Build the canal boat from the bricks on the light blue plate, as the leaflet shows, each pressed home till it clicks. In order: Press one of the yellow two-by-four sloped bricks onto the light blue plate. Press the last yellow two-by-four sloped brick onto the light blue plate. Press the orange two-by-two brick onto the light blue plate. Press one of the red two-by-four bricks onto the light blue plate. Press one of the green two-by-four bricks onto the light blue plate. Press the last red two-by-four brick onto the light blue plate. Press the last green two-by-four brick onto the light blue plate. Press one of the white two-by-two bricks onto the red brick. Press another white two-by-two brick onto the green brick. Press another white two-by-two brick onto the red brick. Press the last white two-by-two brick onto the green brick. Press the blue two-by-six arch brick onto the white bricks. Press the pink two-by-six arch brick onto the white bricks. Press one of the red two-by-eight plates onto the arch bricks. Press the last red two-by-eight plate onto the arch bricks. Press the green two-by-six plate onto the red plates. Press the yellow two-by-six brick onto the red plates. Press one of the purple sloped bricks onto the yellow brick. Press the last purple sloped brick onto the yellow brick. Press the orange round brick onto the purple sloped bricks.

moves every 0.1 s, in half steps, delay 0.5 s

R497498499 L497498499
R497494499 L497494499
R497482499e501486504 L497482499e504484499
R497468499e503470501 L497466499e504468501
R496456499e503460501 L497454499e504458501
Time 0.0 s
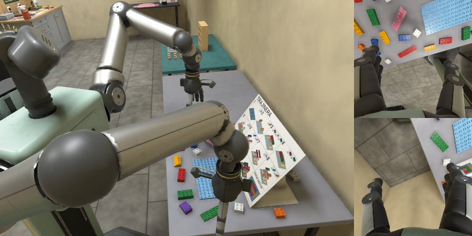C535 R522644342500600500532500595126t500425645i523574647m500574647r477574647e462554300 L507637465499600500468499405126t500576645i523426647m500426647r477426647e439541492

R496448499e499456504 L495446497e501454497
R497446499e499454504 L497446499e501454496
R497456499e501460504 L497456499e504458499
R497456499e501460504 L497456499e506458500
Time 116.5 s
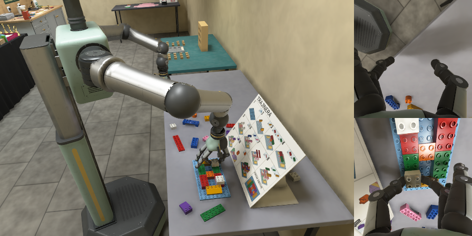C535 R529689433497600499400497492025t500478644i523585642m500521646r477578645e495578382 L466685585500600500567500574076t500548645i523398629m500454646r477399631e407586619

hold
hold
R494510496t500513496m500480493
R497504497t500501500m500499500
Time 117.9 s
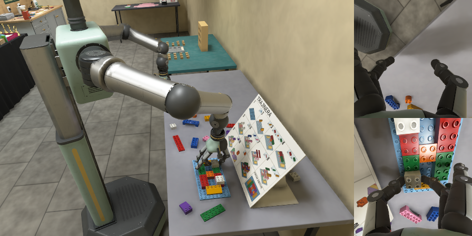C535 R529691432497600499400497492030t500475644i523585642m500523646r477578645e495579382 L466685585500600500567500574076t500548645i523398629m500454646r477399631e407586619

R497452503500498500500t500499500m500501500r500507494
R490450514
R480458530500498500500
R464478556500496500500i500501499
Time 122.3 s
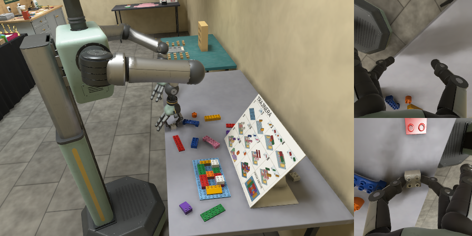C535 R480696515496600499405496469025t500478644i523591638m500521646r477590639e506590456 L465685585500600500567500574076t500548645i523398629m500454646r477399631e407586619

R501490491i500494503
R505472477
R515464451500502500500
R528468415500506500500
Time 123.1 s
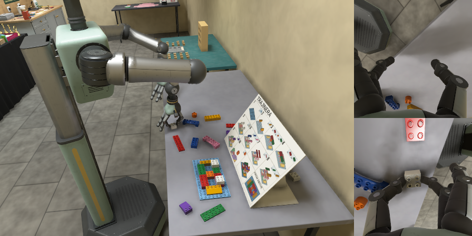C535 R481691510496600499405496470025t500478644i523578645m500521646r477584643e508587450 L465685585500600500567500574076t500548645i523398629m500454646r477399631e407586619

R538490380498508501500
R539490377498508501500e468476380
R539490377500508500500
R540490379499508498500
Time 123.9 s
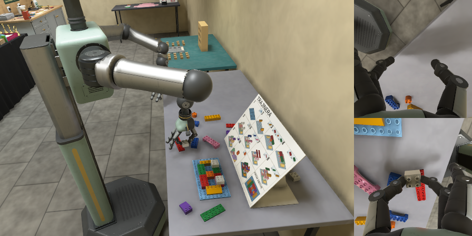C535 R499685458496600500402496481025t500478644i523577645m500521646r477584643e503577395 L466685585500600500567500574076t500548645i523398629m500454646r477399631e407586619

R537494384500506500500
R535496396498506501500
R527504422497506499500
R516516453
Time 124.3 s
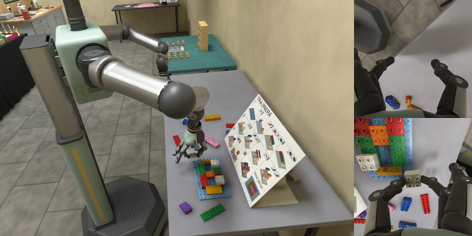C535 R507683432496600500401496487025t500478644i523577645m500521646r477584643e488575372 L466685585500600500567500574076t500548645i523398629m500454646r477399631e407586619

R506518479
R500510494
hold
hold
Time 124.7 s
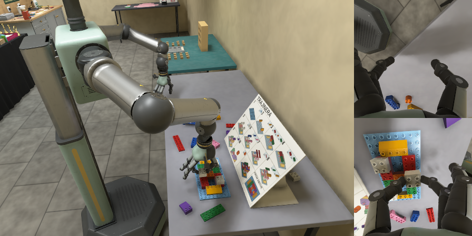C535 R515683409496600500400496491025t500478644i523577645m500521646r477584643e476575362 L466685585500600500567500574076t500548645i523398629m500454646r477399631e407586619

hold
hold
hold
R497498505
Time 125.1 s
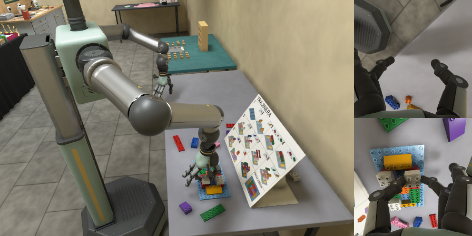C535 R516686406496600499400496492025t500478644i523577645m500521646r477584643e476576362 L466685585500600500567500574076t500548645i523398629m500454646r477399631e407586619

hold
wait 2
R498502501
R497508503e513496508
R497508503
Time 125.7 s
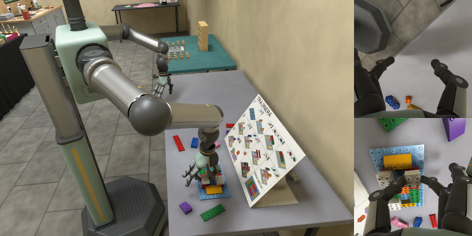C535 R516686407496600499400496492025t500478644i523577645m500521646r477584643e476576362 L466685585500600500567500574076t500548645i523398629m500454646r477399631e407586619

R498504501
hold
R498500501
hold
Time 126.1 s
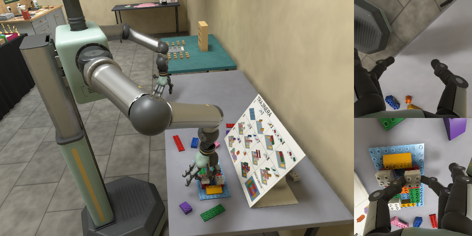C535 R516687407496600499400496492025t500478644i523577645m500521646r477584643e477575362 L466685585500600500567500574076t500548645i523398629m500454646r477399631e407586619

hold
R497500499
R497502499500502500500
R497504499
R497508499
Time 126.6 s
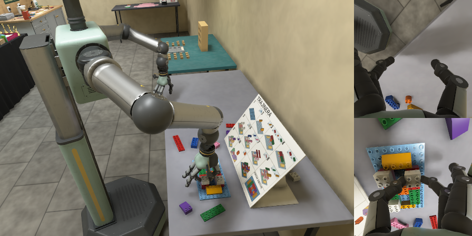C535 R516688408496600499400496492025t500478644i523577645m500521646r477584643e477575363 L466685585500600500567500574076t500548645i523398629m500454646r477399631e407586619

R496512499
R493518498
R492522496
R492524496
hold
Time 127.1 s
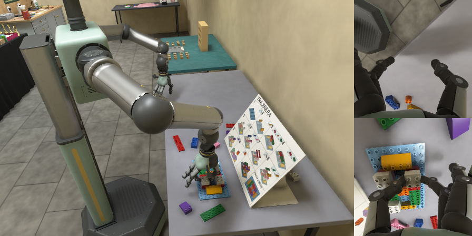C535 R516689407496600499400496492025t500478644i523577645m500521646r477584643e477575363 L466685585500600500567500574076t500548645i523398629m500454646r477399631e407586619

hold
R495508497
R497496499
R498492501
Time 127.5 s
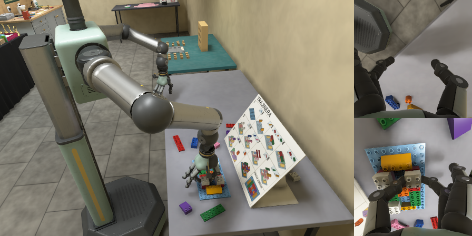C535 R516690407497600499400497493024t500479644i523577645m500521645r477584643e478576363 L465685585500600500567500574076t500548645i523398629m500454646r477399631e407586619

R498490501
hold
hold
hold
hold
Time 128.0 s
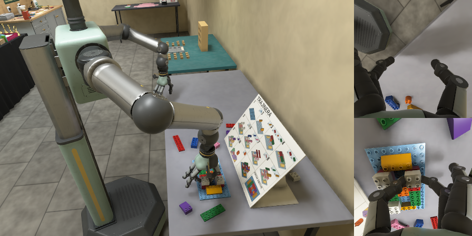C535 R516689407496600499400496492025t500479644i523577645m500521646r477584643e477576363 L466685585499600500567500574076t500548645i523398629m500454646r477399631e407586619

R498498501
hold
hold
R497502499500498500500
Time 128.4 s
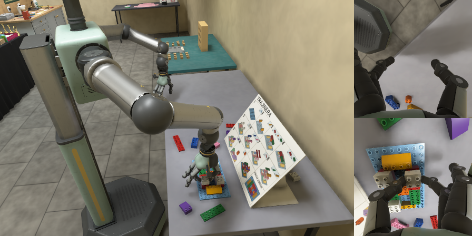C535 R516688407496600499400496492025t500479644i523577645m500521646r477584643e477575363 L466685585500600500567500574076t500548645i523398629m500454646r477399631e407586619

R497506499
R498506501
R497508499
R495514497
R493518498
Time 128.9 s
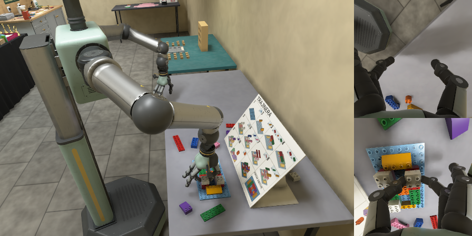C535 R516688407496600499400496492025t500479644i523577645m500521646r477584643e477575363 L466685585500600500567500574076t500548645i523398629m500454646r477399631e407586619

R492520496
hold
R492516496
hold
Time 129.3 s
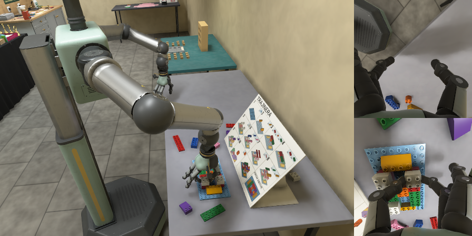C535 R516690407496600499400496492025t500479644i523577645m500521646r477584643e478576363 L465685585500600500567500574076t500548645i523398629m500454646r477399631e407586619

hold
R495510497t500513496m500479493r500502499
R496504499t500499500m500499500r500501500
R497502499m500500501
R497500499m500499500
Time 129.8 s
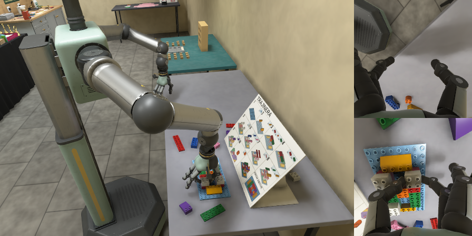C535 R516691407497600499400497492024t500479644i523577645m500521645r477584643e478576363 L465685585500600500567500574076t500548645i523398629m500454646r477399631e407586619

Rt500499500m500499500r500499500
R496496501i500502499m500500499r500501500
Rt500495500i500506497m500504499r500503498
R498498501t500492501i500514493m500507500r500511493
Rt500492501i500514492r500511492
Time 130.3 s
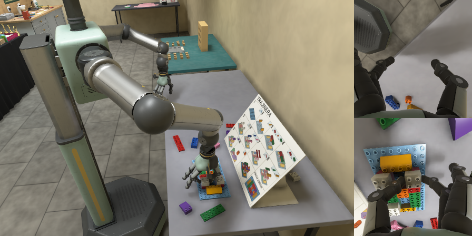C535 R516691407496600499400496492029t500477644i523577645m500523646r477584643e478576363 L466685585500600500567500574076t500548645i523398629m500454646r477399631e407586619

Rt500495501i500513491r500510493
R498494501i500511492
R501472502500502500500i500510493m500501500r500505496
R504448505500506500500t500499500r500504496
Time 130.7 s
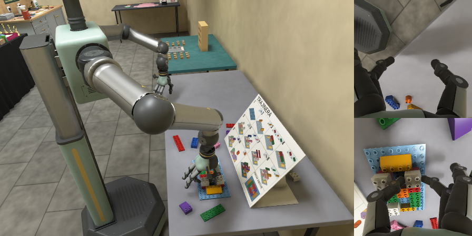C535 R516690407496600499400496492036t500473644i523584642m500526646r477588641e478576363 L466685585500600500567500574076t500548645i523398629m500454646r477399631e407586619

R517430513500520500500i500503498r500504496
R535424524499538498500i500502498
R550426536499552498500r500508493
R556434540499558498500i500501499e538478532
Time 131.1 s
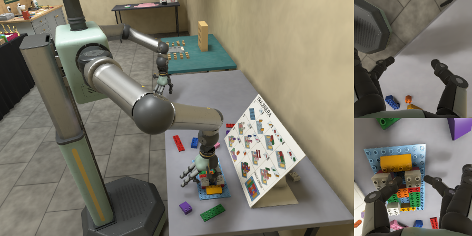C535 R516688407496600499400496492044t500468645i523600632m500530646r477597634e477576363 L466685585500600500567500574076t500548645i523398629m500454646r477399631e407586619

R556436542500560500500r500506495e543474540
R558436542500560500500r500501499
R556436540499560498500e543472547
R554436541499560498500e542456551
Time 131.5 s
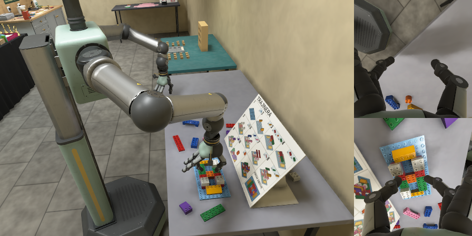C535 R523673412497600500402497518045t500468645i523602629m500530646r477598634e479573364 L466685585500600500567500574076t500548645i523398629m500454646r477399631e407586619

R556436540497562499500e542450556
R558434540497562499500e539446561
R556436540497560499500e535450562
R558436540499560498500e532452565
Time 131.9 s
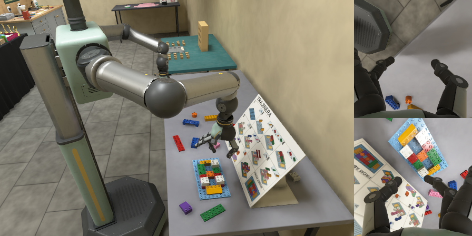C535 R536659421498600502420497559045t500468645i523602629m500530646r477602629e487567372 L466685585500600500567500574076t500548645i523398629m500454646r477399631e407586619

R556436540499560498500e532458571
R556436540497560499500e531458580
R551442538498556501500e525460580
R547446535499550498500e520462580
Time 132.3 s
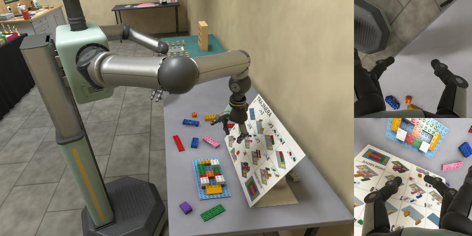C535 R549645430499600501455499589045t500467645i523602629m500530646r477602630e495556384 L466685585500600500567500574076t500548645i523398629m500454646r477399631e407586619

R534460525499536498500e514476561
R520474515499524498500
R508486506500514500500
hold
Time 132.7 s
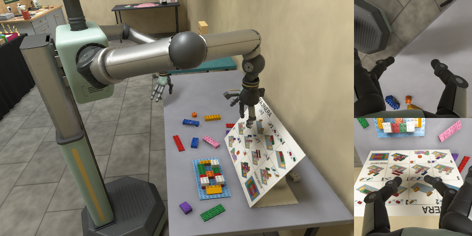C535 R562632439499600501498499600045t500467645i523602629m500530646r477602630e501546399 L466685585500600500567500574076t500548645i523398629m500454646r477399631e407586619

hold
hold
hold
hold
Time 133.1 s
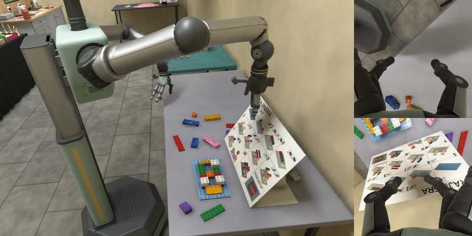C535 R567626443500600500519500598045t500467645i523602629m500530646r477602630e503543408 L466685585500600500567500574076t500548645i523398629m500454646r477399631e407586619

hold
R497500497
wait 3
B502500499
B508500497
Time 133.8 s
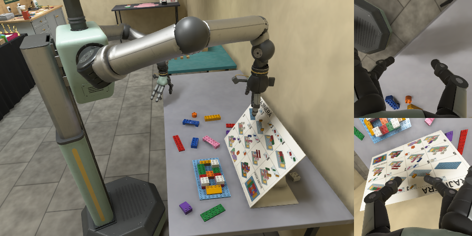C535 R567626443500600500519500598045t500467645i523602629m500530646r477602630e503543408 L466685585500600500567500574076t500548645i523398629m500454646r477399631e407586619

B517499493
B527498489
B535497486
B542496483
B546496481
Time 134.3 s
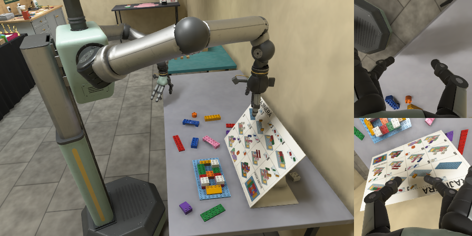C535 R567626442500600500519500598045t500467645i523602629m500530646r477602630e504543408 L466685585500600500568500574076t500548645i523398629m500454646r477399631e409586620

R495496497 B548496480
B550496480
B550496480
B549496480
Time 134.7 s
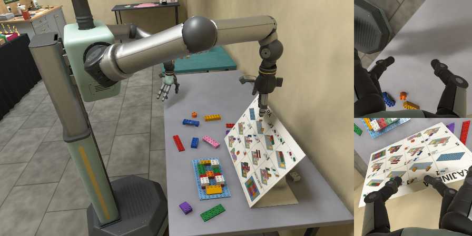C535 R578626440500600500522500598045t500467645i523602629m500530646r477602630e515543408 L482685586500600500570500571076t500548645i523398629m500454646r477399631e429586623

B545496481
B538496484
B531497487
B523498490
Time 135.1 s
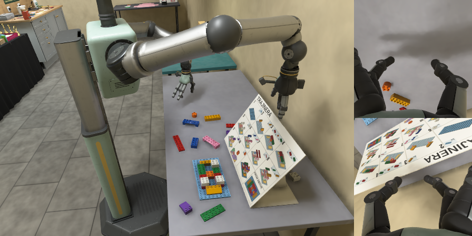C535 R595626435500600500528500596045t500467645i523602629m500530646r477602630e530543407 L508685587500600500574500567076t500548645i523398629m500454646r477399631e457586627

B514499494
B506500498
hold
hold
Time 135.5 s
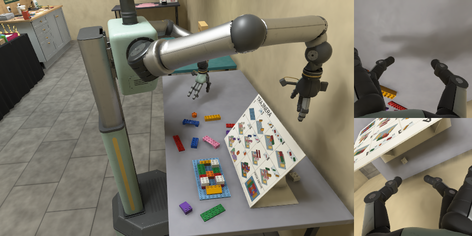C535 R613627430500600500534500594045t500467645i523602629m500530646r477602630e543543405 L534685586499600500578501563076t500548645i523398629m500454646r477399631e481586629

hold
hold
hold
hold
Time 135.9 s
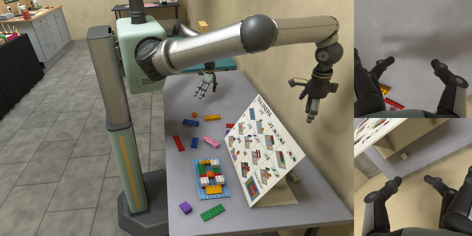C535 R615626428500600500535500594045t500467645i523602629m500530646r477602630e545543404 L538685585500600500579500562076t500548645i523398629m500454646r477399631e486586629

hold
hold
R496518495500510500500
R496542489500522500500
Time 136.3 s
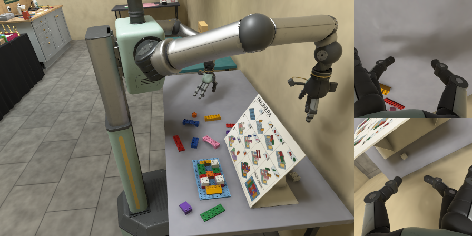C535 R615626428500600500535500594045t500467645i523602629m500530646r477602630e546543405 L538685586500600500579500562076t500548645i523398629m500454646r477399631e486586629

R496568482500532500500
R496586480500542500500
R492594477499546498500
R492598477499548498500
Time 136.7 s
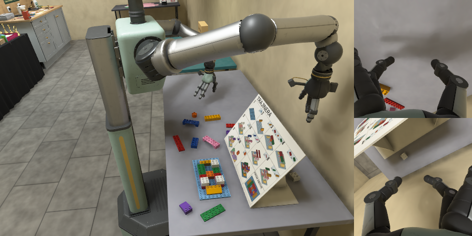C535 R615626428500600500535500594045t500467645i523602629m500530646r477602630e546544404 L538685586500600500579500562076t500548645i523398629m500454646r477399631e486586629

R494596475501546497500e506552492
R494594477501546497500
R492592477500546500500
R493594479500546500500
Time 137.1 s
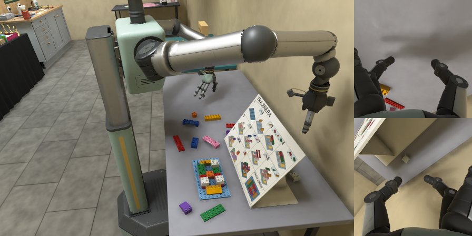C535 R614645424500600500562500578045t500467645i523602629m500530646r477602630e547554400 L538685586500600500579500562076t500548645i523398629m500454646r477399631e486586629

R496590480499542498500
R496580482499536498500
R494562489501524497500
R494542496501510497500
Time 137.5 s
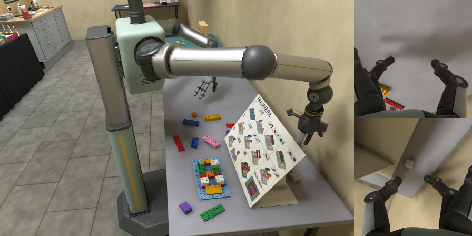C535 R614664419500600500583500555045t500467645i523602629m500530646r477602630e548566399 L538685586500600500579500562076t500548645i523398629m500454646r477399631e486586629

R497520499500504500500
hold
hold
hold
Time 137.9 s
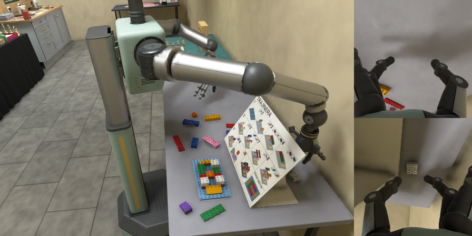C535 R613683415500600500596500528045t500467645i523602629m500530646r477602630e548577400 L538685586500600500579500562076t500548645i523398629m500454646r477399631e486586629

hold
hold
hold
R498496501
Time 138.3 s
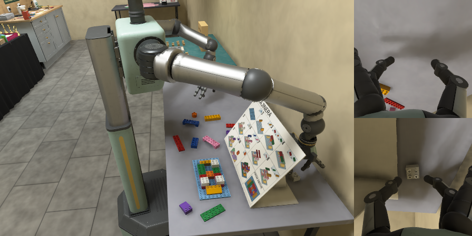C535 R613688415500600500597500525045t500467645i523602629m500530646r477602630e549579401 L538685586500600500579500562076t500548645i523398629m500454646r477399631e486586629

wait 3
R498516501499500498500
R498532501t500502500m500499500e506518517
R496536499t500505500m500496500e506520519
R498526501t500509500m500492500e503518516
R496516501t500511500m500490501e502512512
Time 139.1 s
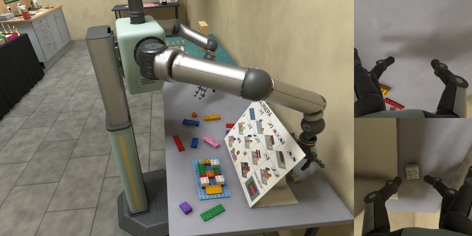C535 R613687415500600500597500525045t500467645i523602629m500530646r477602630e549579401 L538685586500600500579500562076t500548645i523398629m500454646r477399631e486586629

Rt500503500m500499500
Rt500508498i500498502m500489497r500498501
R497498499t500517493i500494505m500474489r500496504
Rt500526489m500462481r500494505
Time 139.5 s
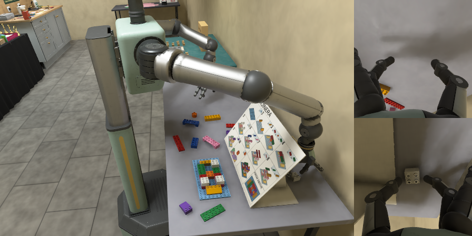C535 R613694415500600500597500525038t500471645i523602629m500527646r477602630e550582403 L538685586500600500579500562076t500548645i523398629m500454646r477399631e486586629

Rt500526488i500494505m500463480r500494505
R498494501t500526488i500494505m500463480r500494505
R499472504502494499500i500494505r500493505
R503446508502488499500i500493505m500462480r500493505
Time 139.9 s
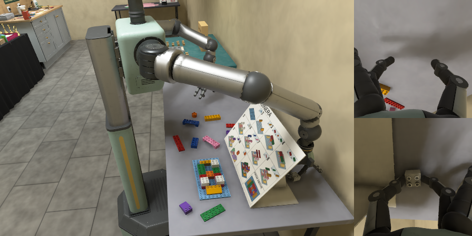C535 R613695415501600500597499525026t500477644i523599632m500521646r477600632e550583403 L538685586500600500579500562076t500548645i523398629m500454646r477399631e486586629

R506422519500476500500i500496503
R512404530500464500500r500495503
R511398539500456500500
R505398540498454501500e508438516
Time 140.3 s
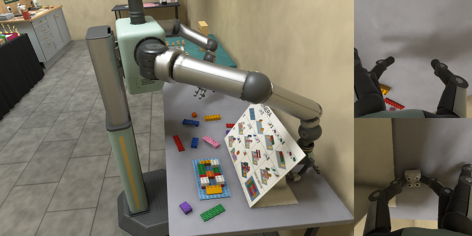C535 R613693415501600500596499527025t500478644i523593637m500521646r477593637e549581403 L538685586500600500579500562076t500548645i523398629m500454646r477399631e486586629

R497396541498454501500r500497502e503434516
R486398540500456500500e496436508
R475400538501454502500
R468398536501454502500i500499500r500500499
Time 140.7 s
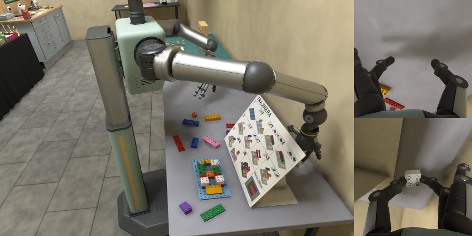C535 R616674421501600501587499549025t500478644i523590640m500521646r477586641e550570402 L538685586500600500579500562076t500548645i523398629m500454646r477399631e486586629

R460402532500456500500
R455400530500454500500r500499500
R452404527499456503500i500496502r500496502e477446495
R448410526499456503500i500494503r500494503e473434501
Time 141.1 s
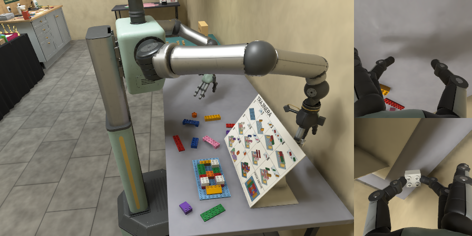C535 R614652430501600501565499576025t500478644i523589640m500521646r477584643e548556402 L538685586500600500579500562076t500548645i523398629m500454646r477399631e486586629

R437436525500452500500e472448492
R425462527501446502500i500495503e472470480
R411484525501446502500i500495502e475488475
R406496527501448502500
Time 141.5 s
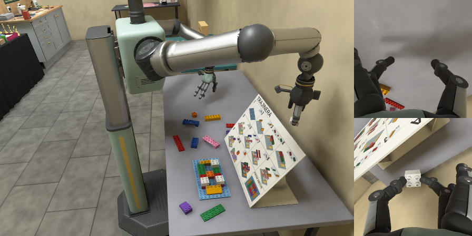C535 R605631436501600501535499594025t500478644i523587641m500521646r477582643e542544398 L538685586500600500579500562076t500548645i523398629m500454646r477399631e486586629

R407508525501454502500
R418514521500462500500
R438518516500474500500
R458516512501486502500
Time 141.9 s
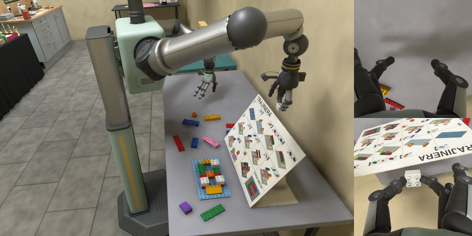C535 R589621442501600501497499600025t500478644i523581644m500521646r477578645e535536393 L538685586500600500579500562076t500548645i523398629m500454646r477399631e486586629

R477510506501494502500
hold
hold
hold
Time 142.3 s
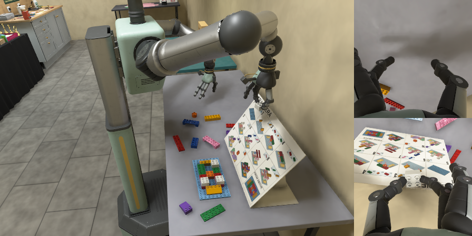C535 R572624447501600500469500595025t500478644i523578645m500521646r477578645e531538387 L538685586500600500579500562076t500548645i523398629m500454646r477399631e486586629

hold
hold
R497500499
hold
hold
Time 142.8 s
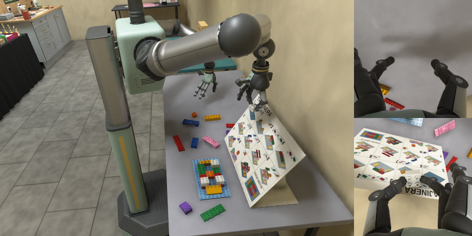C535 R569626448500600501466499594025t500478644i523578645m500521646r477578645e531539386 L538685586500600500579500562076t500548645i523398629m500454646r477399631e486586629

hold
B497503498
B491511491
B482523482
B473534473
B467541468
